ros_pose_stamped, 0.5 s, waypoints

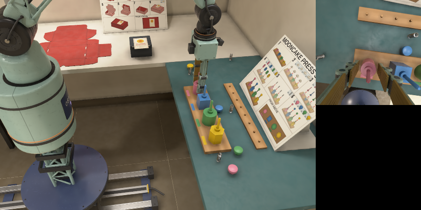R 734 -2 870, 0 0 -100, 0 -100 0, 58. Base. Camera 417 -946 1627, 10 73 -67, 99 -14 0
pose: {position: {x: 0.7343, y: -0.0017, z: 0.8697}, orientation: {x: 1.000, y: 0.000, z: 0.000, w: 0.001}}
gripper: {position: 0.0582}
base: {forward: 0.0000, left: 0.0000, turn_left: 0.000}

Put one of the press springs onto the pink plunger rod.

pose: {position: {x: 0.7417, y: 0.0062, z: 0.9684}, orientation: {x: 1.000, y: 0.000, z: 0.000, w: 0.001}}
base: {forward: -0.0002, left: 0.0000, turn_left: 0.000}
